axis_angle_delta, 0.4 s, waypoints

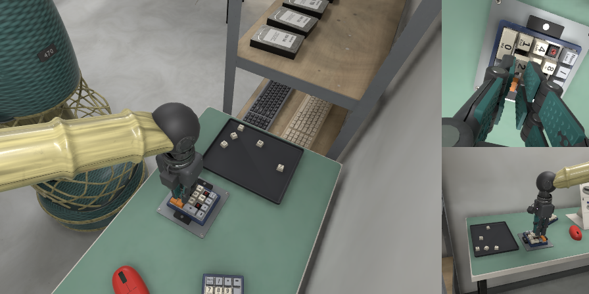R 725 -182 70, -1 0 -100, 100 -9 -1, 13. Camera 905 -425 658, -21 55 -81, 92 39 3

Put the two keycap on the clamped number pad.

position: 0.0 0.1 -0.6; rotation: 0.59 -0.69 0.41 0.5; gripper: 0.0
